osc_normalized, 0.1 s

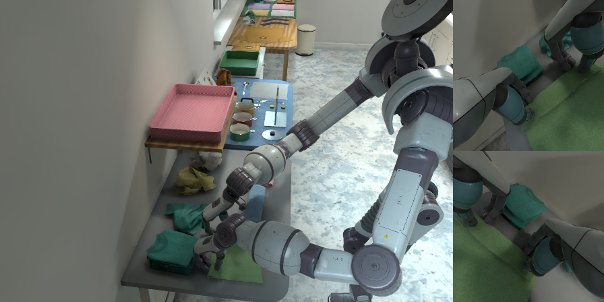R 667 205 765, -13 0 -99, 98 18 -13, 14, tips 22 41 153, 30 75 154, 6 75 155. L 663 367 763, -13 0 -99, -98 16 12, 14, tips 21 -41 153, 30 -75 154, 6 -75 155. Base. Camera 456 1285 1892, 13 -82 -56, -99 -15 -1

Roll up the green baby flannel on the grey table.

[0.000, 0.000, 0.000, 0.000, 0.000, 0.000, 0.79, 0.000, 0.009, 0.001, 0.000, 0.000, 0.000, 0.000, -0.014, 0.000, 0.000, 0.000, 0.000, 0.000, 0.000, 0.000, 0.80, 0.000, -0.009, 0.000, 0.002, 0.009, -0.002, 0.000, 0.017, -0.001, 0.000, 0.000, 0.000]
